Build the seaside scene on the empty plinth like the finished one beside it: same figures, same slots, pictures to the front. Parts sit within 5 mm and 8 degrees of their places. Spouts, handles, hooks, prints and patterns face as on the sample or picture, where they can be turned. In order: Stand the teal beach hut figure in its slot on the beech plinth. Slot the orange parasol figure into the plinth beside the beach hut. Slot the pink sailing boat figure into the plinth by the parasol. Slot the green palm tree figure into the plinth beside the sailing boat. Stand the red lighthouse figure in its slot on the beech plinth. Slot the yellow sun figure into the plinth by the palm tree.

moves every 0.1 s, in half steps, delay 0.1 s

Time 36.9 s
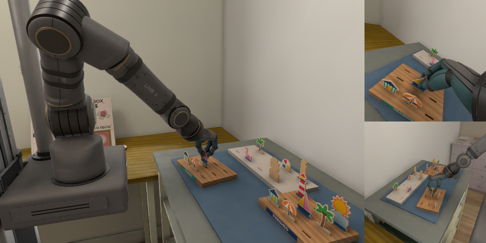C516 R515580443494594534590491542000t513535605i518546605m504546605e450490375

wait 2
R502502499
R502502501499498502500
R504504501
R505506503499498502500
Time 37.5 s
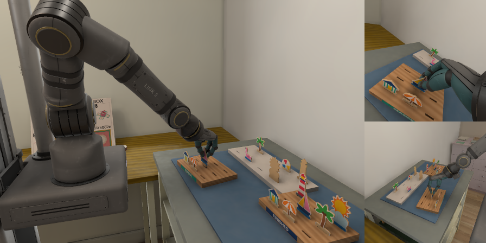C516 R515581443493594534590491543000t513535605i518546605m504546605e450490375

R505508503t502507498i499495499m500497499
R504510501
R502508499
R500508500
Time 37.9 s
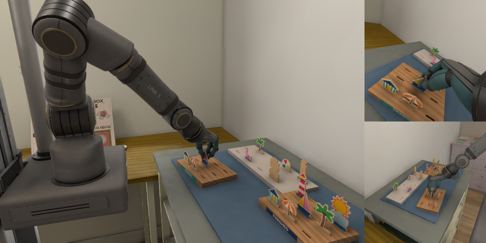C516 R516582443492594533590492543000t513535605i517546606m504546605e452490375

R500508500
R500510500
hold
hold
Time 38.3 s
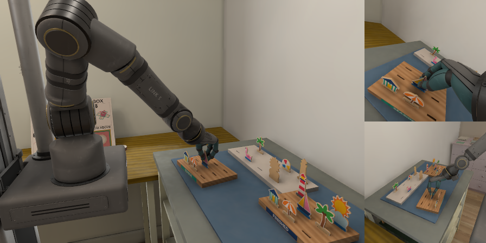C516 R515584443492594533590492543000t513534605i517546606m504546605e453490375

hold
Rt501506498i500496499
Rt500502500i500499500m500499500
Rt500499500i500501500m500501500
Rt500499500i500501500m500502500
Rt500498500i500502500m500502500
Rt500497500i500503500m500503500
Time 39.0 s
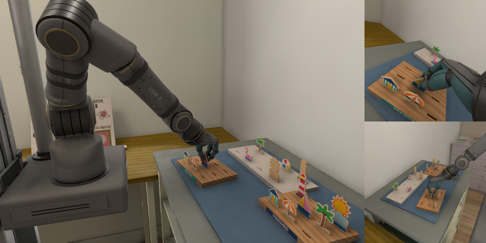C516 R515584443492594533590492543001t513533605i517547606m504547605e453490375

Rt500493500i500506500m500506500
Rm500505500
hold
Rt500498499i500501499
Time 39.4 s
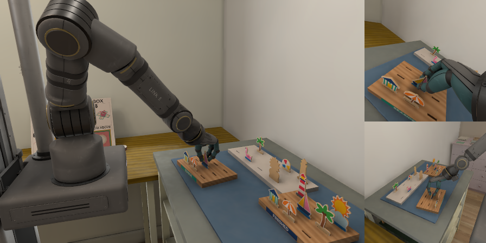C516 R515584443492594533590492543011t513528605i517552606m504552605e453490375

hold
hold
R502496499
R500476500
R502452499t499500500
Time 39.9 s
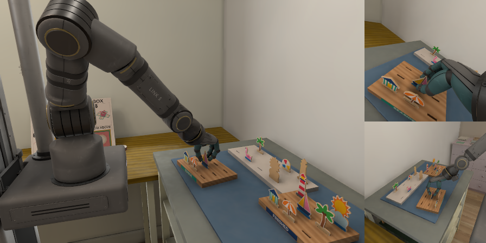C516 R515584443492594533590492543014t513526604i517553605m504553605e453490375

R505422503498502501500
R515408508496502499500
R545424525491506498500
R577454544486508496500
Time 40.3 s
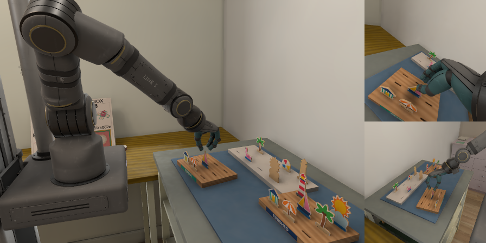C516 R516573443493594532590492542014t513526604i517553605m504553605e446488375

R603482560484510494500
R613494565483510490500
R612496563482510489500
R611496562480510489500
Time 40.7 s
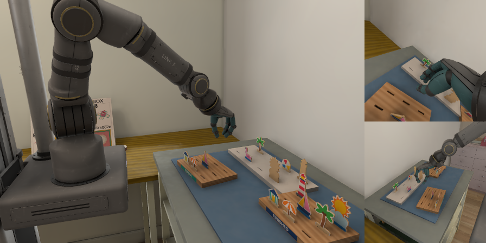C516 R531567452496597524592494538014t512526604i517553605m504553605e455482391

R611500562481512491500
R611506560479512492500e571532594
R601514554481510491500
R590520547481510493500
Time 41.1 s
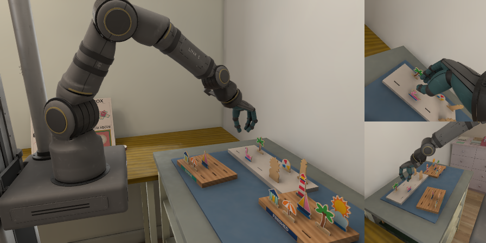C516 R553568464502599512594494533014t512526604i517553605m504553605e471487412

R571526536486508494500
R551530525488506495500
R529524513
R512514505
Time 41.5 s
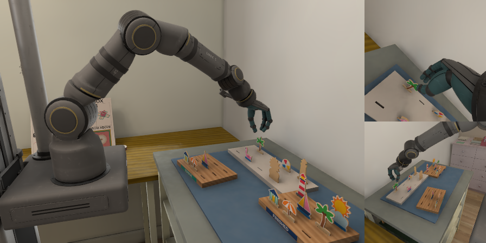C516 R564571469505600504595494530014t512526604i517553605m504553605e477492419

hold
R501500498499500498500
hold
hold
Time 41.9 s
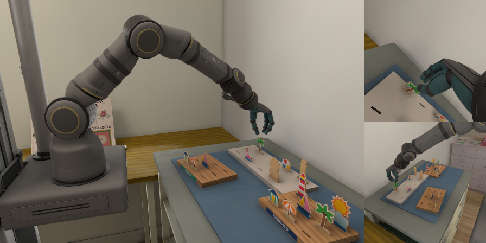C516 R565573470506600502595493529014t512526604i517553605m504553605e478494421

R499518498
R500536500t500502500i500499500m500497499
R500544500t500504500i500496500m500495499
R500536500m500495500
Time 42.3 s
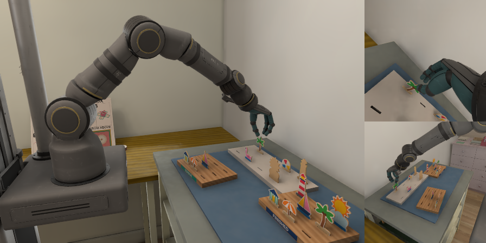C516 R565575470507600502595493529014t512526604i517553605m504552605e479495422

R499522498t500504500i500496500m499496500
Rt500504500i500496500m499496500
Rt500504500i500496500m500495500
Rt500504500i500496500m500495500
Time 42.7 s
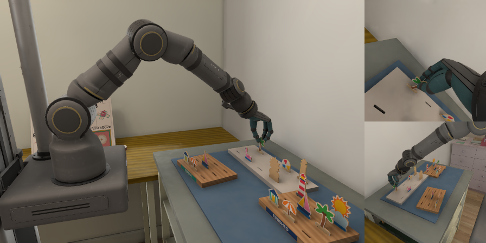C516 R565580470507600502595493529004t513531604i517548605m503547605e480496424

Ri500495500
Rt500501499i500499500m500499499
R500494500t501506498i500498499m500499499
R500486500t501508497i500498498
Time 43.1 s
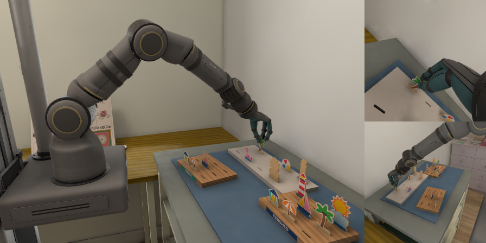C516 R565580470507600502595493529000t513532605i518544606m503544606e480496424

R499474498i500497499m500497499
R501466498i500496499
R501458498
R500458500
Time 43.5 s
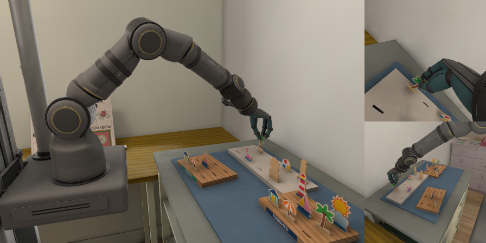C516 R565576470507600502595493529000t513533604i518545606m503544605e479494422

R499468498i499496498
hold
hold
hold
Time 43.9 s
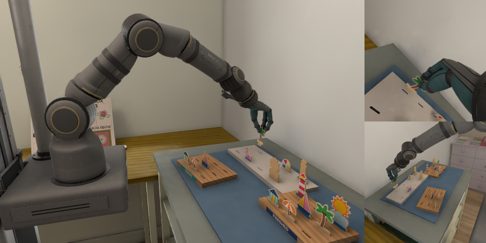C516 R565571470507600502595493529000t513533604i517545605m503544605e478493421

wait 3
R499500498
hold
hold
R491478490500498500500
R477456479500496500500t500506498
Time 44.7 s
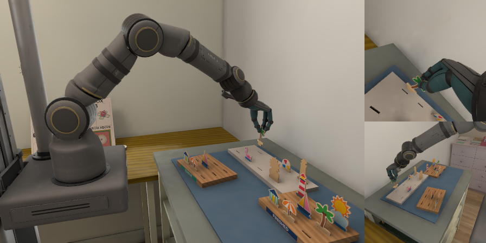C516 R565571470507600502595493529000t513533604i517545605m503544605e478493421

R452446458499492498500
R430452439499488498500
R413466423499486496500
R408480418499486498500
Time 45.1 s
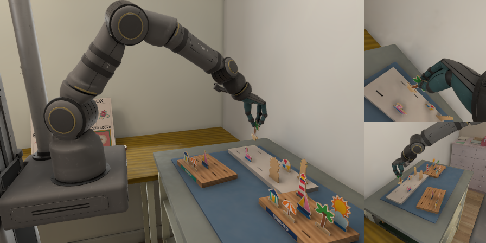C516 R555562461508600502593491535000t513533604i517545605m503544605e466483413

R411492424499488498500
R419500430498490499500
R427504436498490499500
R430508437498490501500
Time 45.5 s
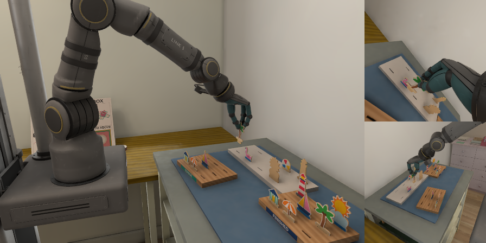C516 R542561449510599502591490541000t513533604i517545605m503544605e455478407

R432510438500490500500
R432516438500490500500
R429526435499490498500
R432540438501490498500
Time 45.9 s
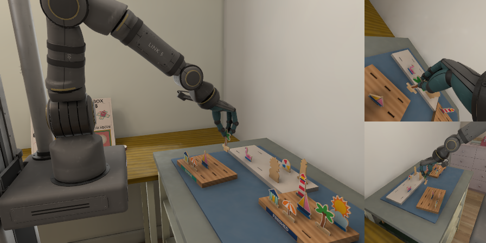C516 R530564439511599502588490546000t513533604i517545605m503544605e444476400

R446552451501490498500
R466556470500492500500t499506498m501497498
R485552485
R496538495
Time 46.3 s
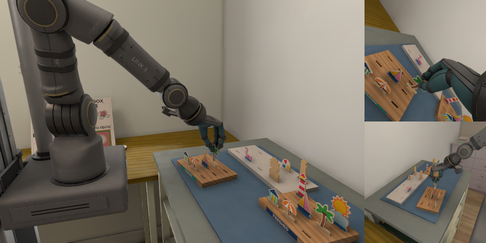C516 R521572431512599503585488551000t513533604i517545605m503544605e439479389

R501520498500500500500
hold
hold
R500500500
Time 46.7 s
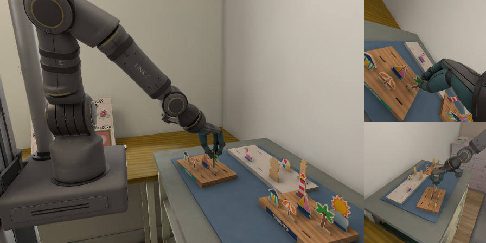C516 R521576431512599503585488551000t512533604i517545605m504544605e442479389

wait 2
R502502501501500502500
R503504503
R506506505
R505508503499500502500
R504508501
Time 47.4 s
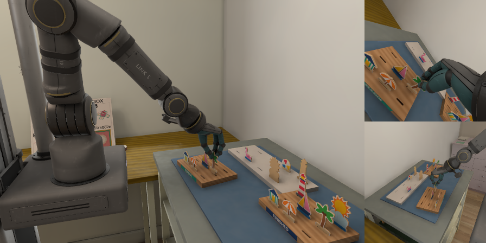C516 R521577431511599503585489551000t512533604i517545605m504544605e443479389

R504508501
R502508499
R500510500
R499510498
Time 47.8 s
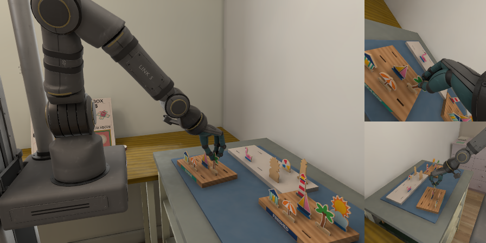C516 R521578431510599503585490551000t512533604i517545605m504544605e445479390

R500508500
hold
hold
hold
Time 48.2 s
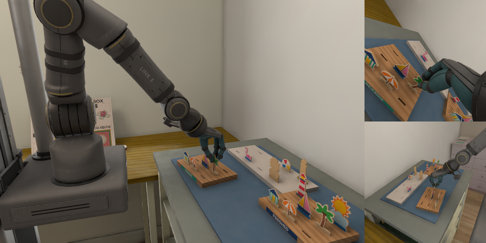C516 R521580431510599503585490551000t512533604i517545605m504544605e446480390

Rt501505499i500497499m500498499
Rt500502500i500499500m500499500
Rt500499500i500501500m500501500
Ri500501500m500501500
R502500499t500498500i500502500m500502500
Rt500498500i500503500m500503500
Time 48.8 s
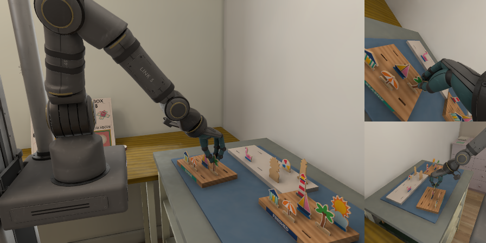C516 R521580431510599503585490551001t512532604i517546605m504545605e446479391

Rt500495500i500505500m500506500
Ri500505500m500506500
Rt501496500
hold
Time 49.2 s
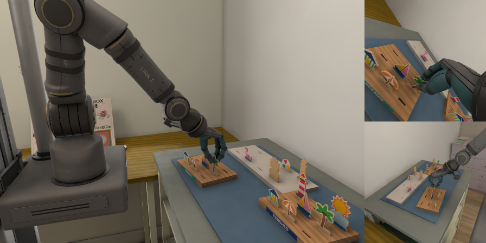C516 R521580431510599503585490551011t512528604i517551605m504551605e446480391

R502496499
R502478499
R502454499
R513430496500502500500
